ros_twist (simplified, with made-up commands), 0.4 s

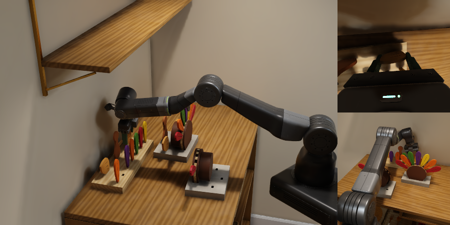R 765 375 73, 27 -16 -95, 54 -79 29, 66. Base. Camera -725 1341 1046, 70 -56 -44, -63 -77 -2

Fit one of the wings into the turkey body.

twist: {linear: {x: -0.001, y: 0.002, z: 0.034}, angular: {x: 0.00, y: 0.00, z: 0.00}}
gripper: {position: 0.056}
cmd_vel: {linear: {x: 0.000, y: 0.000}, angular: {z: 0.000}}
